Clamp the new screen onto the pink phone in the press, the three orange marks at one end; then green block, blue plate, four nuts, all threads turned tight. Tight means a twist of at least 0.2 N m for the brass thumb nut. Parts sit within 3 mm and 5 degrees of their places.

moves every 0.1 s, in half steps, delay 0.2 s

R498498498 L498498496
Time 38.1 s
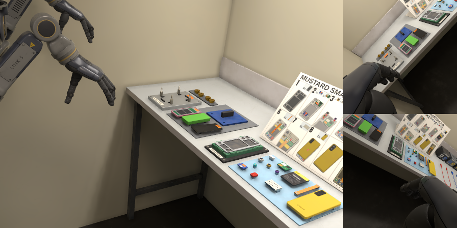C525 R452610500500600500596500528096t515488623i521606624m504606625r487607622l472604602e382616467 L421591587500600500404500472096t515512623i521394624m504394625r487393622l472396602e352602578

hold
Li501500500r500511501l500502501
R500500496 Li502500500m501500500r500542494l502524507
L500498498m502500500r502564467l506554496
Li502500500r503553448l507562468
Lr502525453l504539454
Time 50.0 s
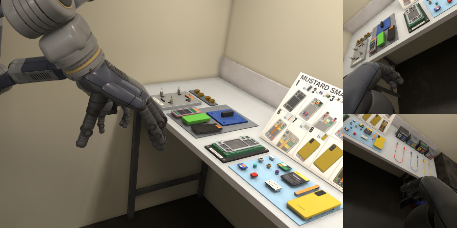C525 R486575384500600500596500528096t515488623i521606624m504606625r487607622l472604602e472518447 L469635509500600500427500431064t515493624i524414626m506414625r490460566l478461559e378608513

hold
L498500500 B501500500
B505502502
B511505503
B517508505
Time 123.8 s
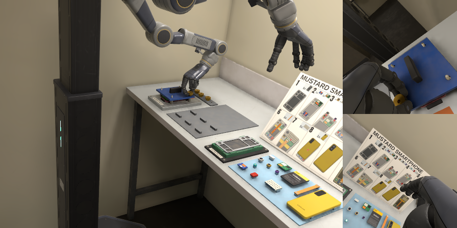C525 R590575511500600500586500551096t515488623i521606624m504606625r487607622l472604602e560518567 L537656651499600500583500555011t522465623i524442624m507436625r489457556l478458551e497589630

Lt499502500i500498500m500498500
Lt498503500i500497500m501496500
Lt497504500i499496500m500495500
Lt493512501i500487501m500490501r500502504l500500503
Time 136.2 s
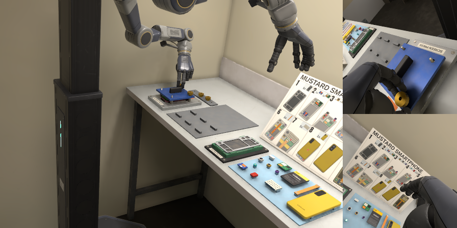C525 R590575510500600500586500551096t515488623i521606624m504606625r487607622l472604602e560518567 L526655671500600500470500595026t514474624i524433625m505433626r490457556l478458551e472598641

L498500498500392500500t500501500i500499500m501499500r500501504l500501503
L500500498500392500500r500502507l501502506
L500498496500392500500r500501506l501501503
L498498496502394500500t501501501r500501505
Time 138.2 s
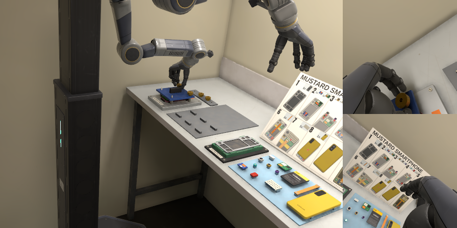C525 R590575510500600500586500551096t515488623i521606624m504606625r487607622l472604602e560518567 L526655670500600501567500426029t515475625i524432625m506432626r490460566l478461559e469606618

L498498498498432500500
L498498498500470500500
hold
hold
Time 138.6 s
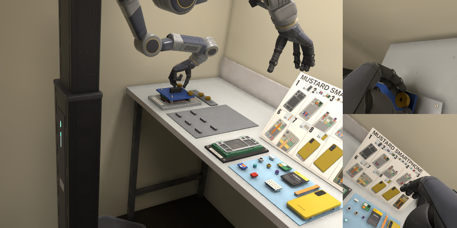C525 R590575510500600500586500551096t515488623i521606624m504606625r487607622l472604602e560518567 L526655670500600500598500478028t515475625i524432625m506432626r490460566l478461559e486598624

hold
hold
hold
L500500502
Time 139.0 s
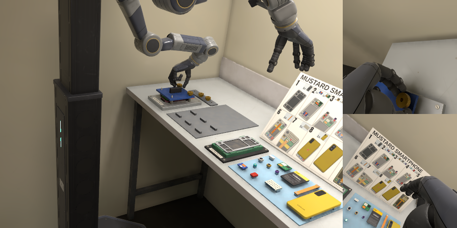C525 R590575510500600500586500551096t515488623i521606624m504606625r487607622l472604602e560518567 L526655670500600500597500478028t515475625i524432625m506432626r490460566l478461559e486598624

hold
hold
L496498500t500498500m500501500
L496498500500502498500t500494500i500508501m500506500
L496498498500504498500i500510501
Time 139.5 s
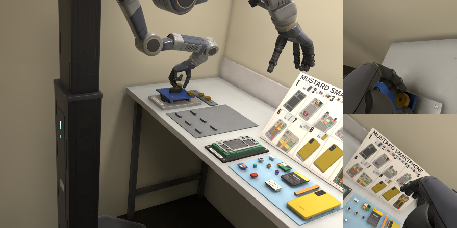C525 R590575510500600500586500551096t515488623i521606624m504606625r487607622l472604602e560518567 L527655670500600500597500478028t515475625i524432625m506432626r490460566l478461559e487597625

L496498498500506500500t500494500i500505500m500506500e493502507
L496498498500510500500t500498499i500502499m500502499
L498500498500520500500t500488497i499505498m500505498r500500499l501500499
L498500498500530500500t501479493i498510497m500508496r500500497l501500497
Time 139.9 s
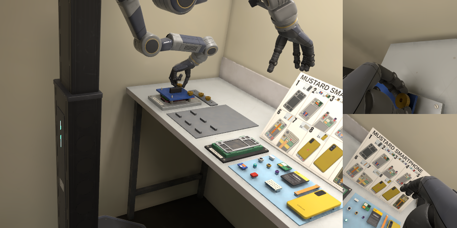C525 R590575510500600500586500551096t515488623i521606624m504606625r487607622l472604602e560518567 L526655670500600500597500475020t515472625i524438627m506436626r490460566l478461559e485598625

L498498498500550500500t501474491i498513496m500511495
L496498500500572500500r500500497
L496498500500590500500t501475491i498513495m499512495r500500497l501500498
L496500500500602500500l501499498
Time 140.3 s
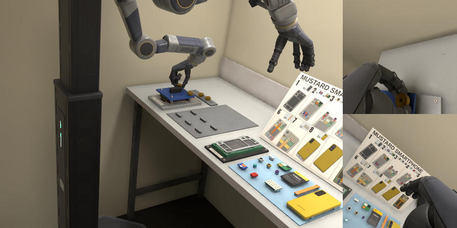C525 R590575510500600500586500551096t515488623i521606624m504606625r487607622l472604602e560518567 L526655670500600500588500452017t516470624i524438626m506437625r490460564l479461557e480601623

L496500498500608500500r500500497l500499498
L496500498500608500500r500500497l500500498
L496500498500604498500
L496500498500598498500r500499497l500499498
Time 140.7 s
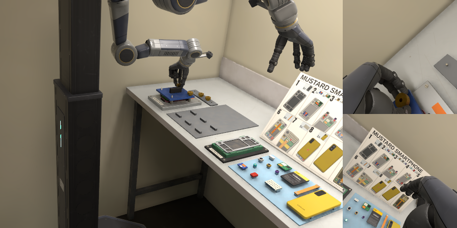C525 R590575510500600500586500551096t515488623i521606624m504606625r487607622l472604602e560518567 L526655670500600499531499405017t516470624i525439625m505438625r490460561l479460555e461607616

L496500498502588498500
L494500501502580498500
L494500501500576500500i497514495r499499499l500499499
L496500500500574500500
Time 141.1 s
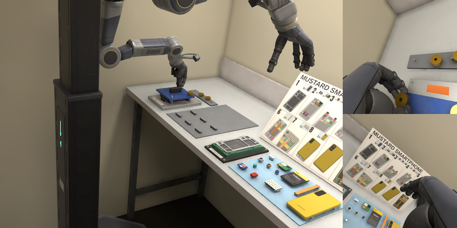C525 R590575510500600500586500551096t515488623i521606624m504606625r487607622l472604602e560518567 L526655670500600499451499413016t516469624i525438625m505438625r490459557l479459552e446608605

L496500500500574498500
L494500501500576498500t500476491m501511495r500499499l500500499
L496500502498584500500
L496500502498592500500
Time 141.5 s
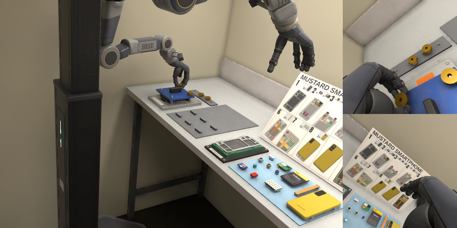C525 R590575510500600500586500551096t515488623i521606624m504606625r487607622l472604602e560518567 L526655670500600500415500447016t516469624i524438626m505438625r490458557l478458552e446608605

L496500502498598498500
L496498502498604498500
L498498502498608500500
L498498502500610500500
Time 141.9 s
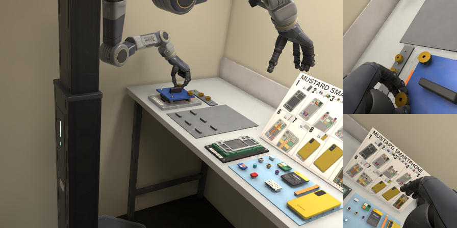C525 R590575510500600500586500551096t515488623i521606624m504606625r487607622l472604602e560518567 L526655670500600500402500522017t515469624i524438625m506437625r490458556l478459551e459607620

L498498500500610500500
L498498500498610500500
L498498502498608502500
L498498500500608500500
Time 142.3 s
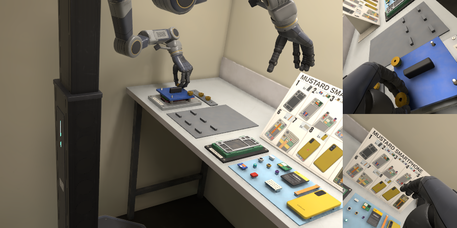C525 R590575510500600500586500551096t515488623i521606624m504606625r487607622l472604602e560518567 L526655670500600501451499587017t515469624i524438625m507437625r490458556l478459551e470599639

L498498500500608500500
L498498500500608500500
L498498500500600500500
L498498500500588500500
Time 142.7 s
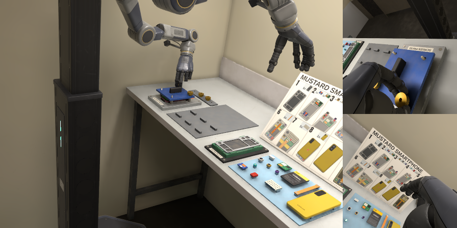C525 R590575510500600500586500551096t515488623i521606624m504606625r487607622l472604602e560518567 L526655670500600500522500598017t515469624i524438625m507437625r490458556l478459551e480591648

L498498498500560500500t503476492i497513496m499513495r500499500
L496498498500526500500
hold
hold
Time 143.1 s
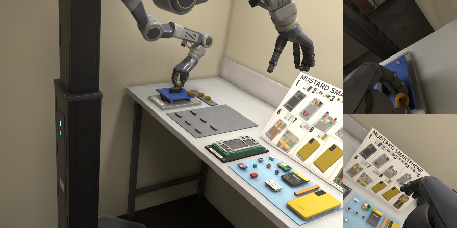C525 R590575510500600500586500551096t515488623i521606624m504606625r487607622l472604602e560518567 L526655670500600500576500565017t514469624i524439625m506437625r490458556l478459551e486587648

L498498500500496500500t504476491i498512496m500511495
L498498500500490500500t502488497i499506498m500505498
L498498500500478500500t500501500i500499500m500500501
L498498500500450500500t500502500i500498500m500499500
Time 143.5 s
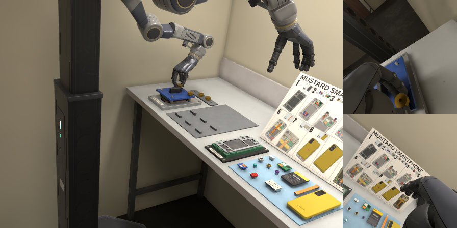C525 R590575510500600500586500551096t515488623i521606624m504606625r487607622l472604602e560518567 L526655670500600500577500564017t514470624i524439626m506437625r490457556l478459551e486586648

L498498500500422500500t500503500i500497500m500498500
L498500498500404498500t501504500i500497500m500497499
L498500498502396498500t501504500i499494500m500496499r500502502l500501502
L496498498500392500500t501502500r500502504l500501503
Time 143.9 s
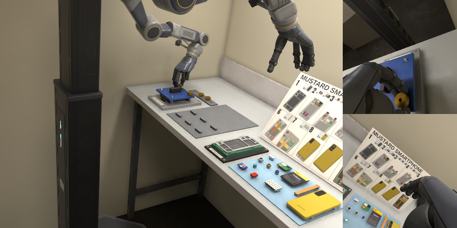C525 R590575510500600500586500551096t515488623i521606624m504606625r487607622l472604602e560518567 L526655671500600500541500591023t514473625i524436626m506434626r490457556l478459551e481589648

L498498498500392500500r500502507l501503504
L498500498500392500500i500500499m501500500l501501505
L498500496500392500500m500501500
L498498496500392500500m500501500r500500502l500500503
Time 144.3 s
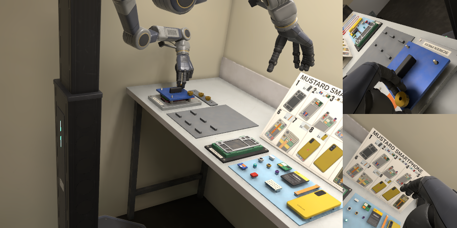C525 R590575510500600500586500551096t515488623i521606624m504606625r487607622l472604602e560518567 L526655671500600500460500592030t515475625i523431626m506430625r490459561l478461554e469601637

L498498496500392500500r500500502
L498500498500392500500r500500502l500500502
L500500498500392500500
L500498496500402500500
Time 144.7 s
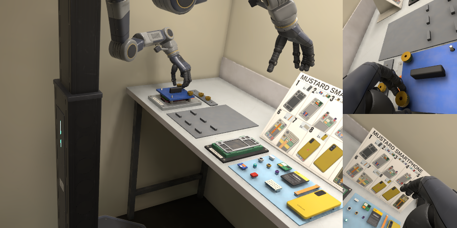C525 R590575510500600500586500551096t515488623i521606624m504606625r487607622l472604602e560518567 L526655670500600500405500532029t515475625i523432625m506431625r490459565l478461558e457608617

L500498496500412500500
L502500498500418500500
L502500498500422500500
L500500498500424500500
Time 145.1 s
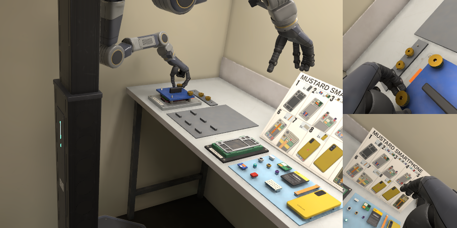C525 R590575510500600500586500551096t515488623i521606624m504606625r487607622l472604602e560518567 L525655670499600499408499460029t515475625i523431625m506431625r490459565l478461559e447608606

L500498498500424500500
L500500498500422500500
L500500500502420500500
L500498502502414500500
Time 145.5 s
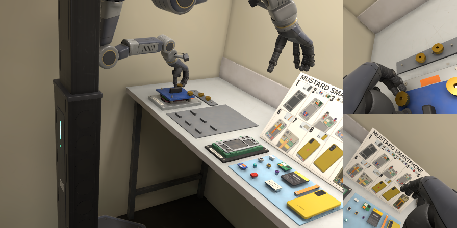C525 R590575510500600500586500551096t515488623i521606624m504606625r487607622l472604602e560518567 L526655670500600499445499416029t515475625i523431625m506431625r490459565l478461559e446608606

L498498502500404500500
L498498502500396500500
L500498502500390500500
L500498500500390500500
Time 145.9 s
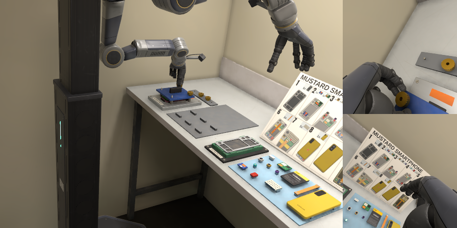C525 R590575510500600500586500551096t515488623i521606624m504606625r487607622l472604602e560518567 L526655670501600500510500401029t515475625i523431625m506431625r490459566l478461559e458608614

L498498500498390500500
L498498500498394500500
L498498498498404500500
L498498498498432500500
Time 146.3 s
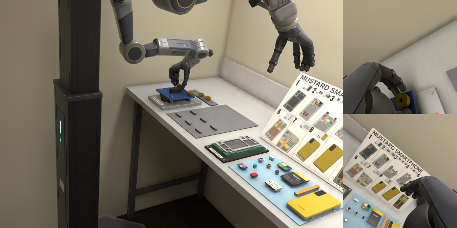C525 R590575510500600500586500551096t515488623i521606624m504606625r487607622l472604602e560518567 L526655670501600501581500441029t515475625i523431625m506431625r490459566l478461559e479602622

L498498498498470500500
hold
hold
Lt500498500i500499501m500501500
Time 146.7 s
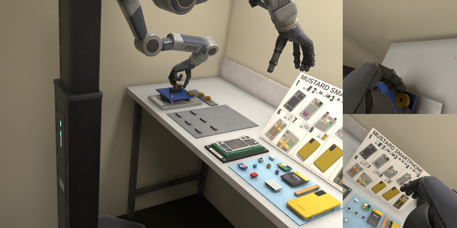C525 R590575510500600500586500551096t515488623i521606624m504606625r487607622l472604602e560518567 L526655670500600500597500478029t515475625i523431625m506431625r490459566l478461559e486598625

L498500500500502500500t500494500i500508501m500505500
L498500500500504500500i500510500
L498500500502508498500t500495500i500507500m500505500
L498500500502512498500t500500499m500505500
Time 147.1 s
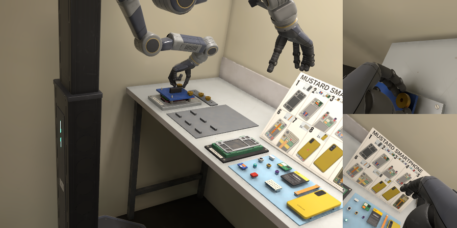C525 R590575510500600500586500551096t515488623i521606624m504606625r487607622l472604602e560518567 L526655670500600500597500477023t515473625i524434626m506434625r490459566l478461559e486598625

L498500498500520500500t501495499i500504499m500502500
L498500500500530500500t502486496i499509497m500505498r500500498l501500499
L498500500500550500500t502480494i498511496m500506496r500500497l501500497
L498500500500570500500
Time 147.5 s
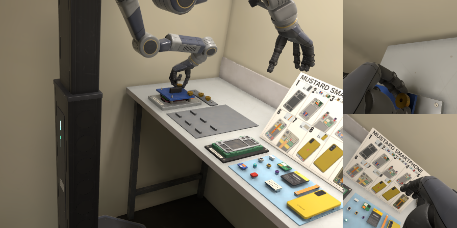C525 R590575510500600500586500551096t515488623i521606624m504606625r487607622l472604602e560518567 L526655670501600500594500465020t515472625i524438626m506437626r490459565l478461559e482600623

L498500500500590500500t501481494m500506497r500500497
L496500500500602500500t501482495r500500497l501499498
L496500498500608500500t501481494m500507497l501499498
L496500498502608500500t501478493i498512496m500508497r500500497l500499498
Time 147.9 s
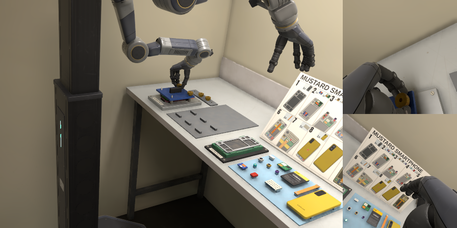C525 R590575510500600500586500551096t515488623i521606624m504606625r487607622l472604602e560518567 L526655670501600499558499419018t515470624i524438626m506437624r490459562l479461556e466606618

L496500498502602500500t502476492i498514496m500509497l500500498
L496500498500598500500t502475491i498514495m500510496r500499497l500500498
L496502500500590500500l500500498
L496502500500580500500t501477492i497515495r500499498
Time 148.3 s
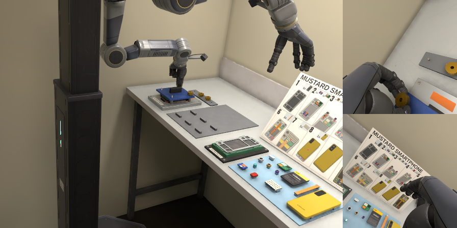C525 R590575510500600500586500551096t515488623i521606624m504606625r487607622l472604602e560518567 L526655670500600500491500400017t515470624i524438626m506437625r490459559l479460554e451608611

L496500500500576500500
L496502500500574498500r499499499l500499499
L496502500498574498500
L496500502498576500500
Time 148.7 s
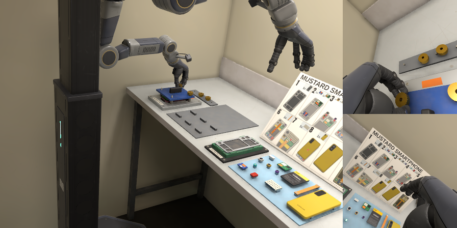C525 R590575510500600500586500551096t515488623i521606624m504606625r487607622l472604602e560518567 L526655670499600500433500426017t515469624i524438626m507437625r490458557l479460552e445608605

L496500502500582500500
L496500502500590500500
L498500502498598500500
L498500502498606500500
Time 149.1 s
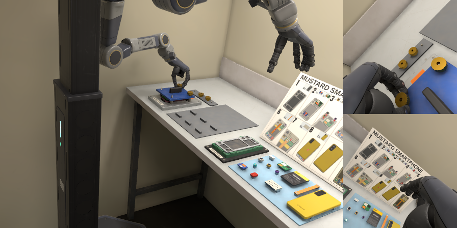C525 R590575510500600500586500551096t515488623i521606624m504606625r487607622l472604602e560518567 L526655670500600501401500484017t515469624i524438626m507437625r490458556l478459551e453608611

L498500502498610500500e555478599
L498500502498610500500
L496500502498610500500
L498500502498610502500
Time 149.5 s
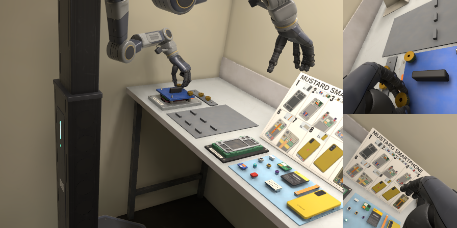C525 R590575510500600500586500551096t515488623i521606624m504606625r487607622l472604602e560518567 L526656670500600502420499560017t515470624i524438626m507437625r490458556l478459551e464604630

L498500502498608502500
L498498502498608502500
L498498500500610502500
L498498500500610502500
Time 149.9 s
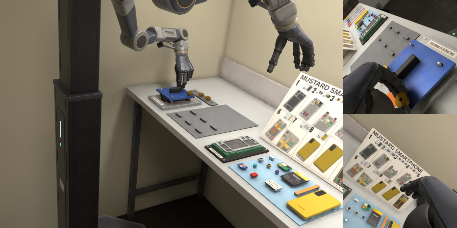C525 R590575510500600500586500551096t515488623i521606624m504606625r487607622l472604602e560518567 L526656670501600501490499600017t515470624i524438626m507437625r490458556l478459551e476594646

L498498500498600502500
L496498500500588502500
L496498500500560502500
L498498500500526502500
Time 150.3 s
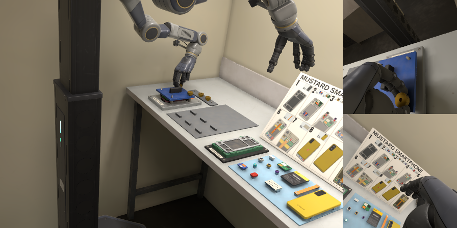C525 R590575510500600500586500551096t515488623i521606624m504606625r487607622l472604602e560518567 L526656670501600500558499582017t514470624i524438626m507437625r490458556l478459551e484587649

hold
hold
L498498500500490500500t502483495i498510497m499508497
L498498500500476500500t501495499i500503499m500502499
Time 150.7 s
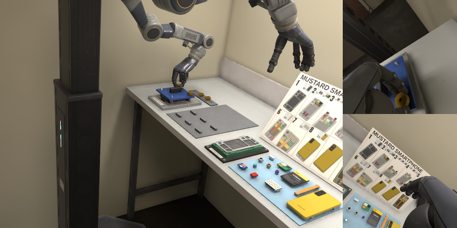C525 R590575510500600500586500551096t515488623i521606624m504606625r487607622l472604602e560518567 L526656670500600501578499563017t514470624i524438626m507437625r490458556l478459551e486587648

L498500500500448498500t500501500i500499500m500499500
L498500500500422498500t501502500i500498500m500498500
L496500500498404500500t501504500i499497500m500498500
L496500498498396500500t501505500i499495500m500497500
